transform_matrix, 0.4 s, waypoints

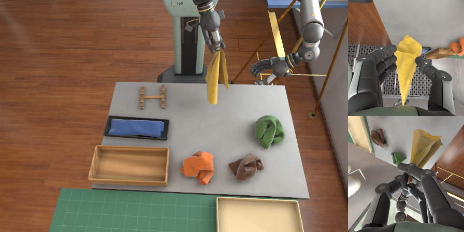R 591 111 1150, 32 33 -89, -88 -24 -41, 0, tips 0 1 143, 23 -7 143, 0 14 150, -23 -8 143. L 578 307 961, 0 -76 -65, 100 0 1, 39, tips 0 29 145, 23 -28 146, 0 -27 147, -23 -28 147. Base. Camera 1381 -3 1870, -54 -5 -84, -4 100 -4
right matrix: 0.352 -0.878 0.325 0.591 -0.912 -0.243 0.331 0.111 -0.211 -0.413 -0.886 1.150; gripper: 0.000; thumb: 0.000 0.001 0.143; index: 0.023 -0.007 0.143; middle: 0.000 0.014 0.150; ring: -0.023 -0.008 0.143
left matrix: 0.006 1.000 0.002 0.578 0.646 -0.002 -0.764 0.307 -0.764 0.006 -0.646 0.961; gripper: 0.039; thumb: 0.000 0.029 0.145; index: 0.023 -0.028 0.146; middle: 0.000 -0.027 0.147; ring: -0.023 -0.028 0.147
base: 0.000 0.000 0.000

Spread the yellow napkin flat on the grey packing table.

right thumb: 0.000 0.012 0.136; index: 0.023 -0.007 0.142; middle: 0.000 -0.005 0.143; ring: -0.023 -0.008 0.142
left matrix: 0.007 1.000 0.004 0.578 0.646 -0.001 -0.763 0.308 -0.763 0.008 -0.646 0.962; index: 0.023 -0.027 0.146; ring: -0.023 -0.027 0.147
